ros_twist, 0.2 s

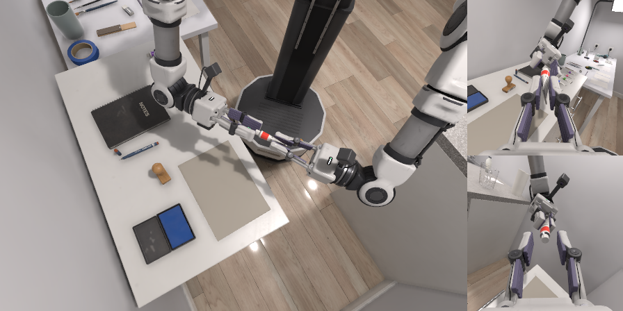R 612 -117 239, 20 98 3, 84 -19 51, 36. L 625 -50 239, -16 -99 -1, -98 16 12, 11. Camera 875 -103 753, -35 -6 -94, -29 96 5

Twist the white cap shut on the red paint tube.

right_twist: {linear: {x: -0.026, y: -0.115, z: -0.011}, angular: {x: -0.45, y: -0.54, z: 0.05}}
right_gripper: {position: 0.036}
left_twist: {linear: {x: -0.006, y: -0.035, z: -0.016}, angular: {x: 0.06, y: 0.51, z: 0.00}}
left_gripper: {position: 0.010}
